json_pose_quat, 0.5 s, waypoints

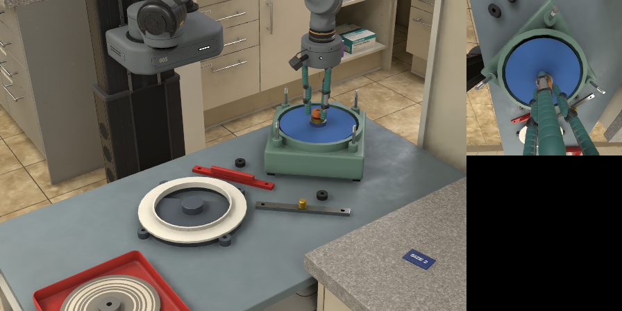R 516 232 135, -1 0 -100, 65 76 -1, 37. Base. Camera 1741 -799 993, -72 45 -53, 55 84 -3
{"arm": {"position": [0.516, 0.232, 0.135], "rotation": [0.003, -0.348, -0.938, 0.002], "gripper": 0.037}, "base": [0.000, 0.000, 0.000]}

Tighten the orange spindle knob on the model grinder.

{"arm": {"rotation": [0.002, -0.028, -1.000, 0.003], "gripper": 0.022}}
